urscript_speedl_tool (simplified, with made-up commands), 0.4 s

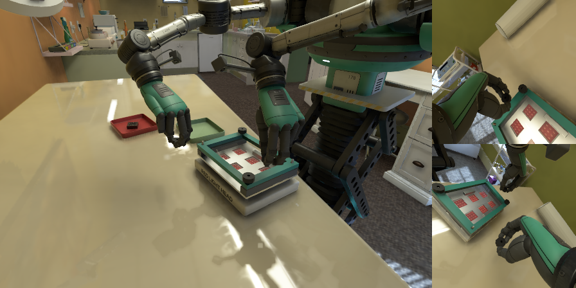R -93 259 502, -1 100 -1, 75 0 -66, 15, tips 15 31 124, 24 63 126, 6 59 124, -10 43 56, -22 42 51. L 109 254 423, -1 100 0, -24 0 97, 16, tips 15 -33 123, 24 -64 125, 6 -63 124, -10 -43 56, -22 -42 51. Base. Camera 380, 0 47 88, 100 -1 0

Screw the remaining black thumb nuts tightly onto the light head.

right: speedl(in_tool([0.150, 0.024, -0.011, 0.02, 0.00, -1.93]), a=5)
right: rq_move(255)
right: set_thumb([-0.002, -0.009, 0.005])
right: set_index([0.001, 0.006, 0.004])
right: set_middle([0.000, 0.003, 0.002])
right: set_ring([0.000, 0.000, 0.000])
right: set_little([0.000, 0.000, 0.000])
left: speedl(in_tool([-0.156, 0.034, -0.007, 0.01, 0.00, -1.93]), a=5)
left: rq_move(252)
left: set_thumb([0.000, 0.000, 0.000])
left: set_index([0.000, 0.000, 0.000])
left: set_middle([0.000, 0.000, 0.000])
left: set_ring([0.000, 0.000, 0.000])
left: set_little([0.000, 0.000, 0.000])
set_base([0.000, 0.000, 0.000])
